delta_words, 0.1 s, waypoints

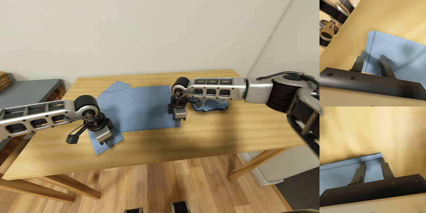R 81 460 359, 0 100 1, 11 1 -99, 37. L -225 459 250, 0 100 0, -63 0 77, 38. Base. Head -7 45. Camera 1254, 0 70 71, 100 0 0

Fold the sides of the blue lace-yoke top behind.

R down 5 tipaway 0 close 5 L down 5 tipaway 0 close 7 B500500500 E499500
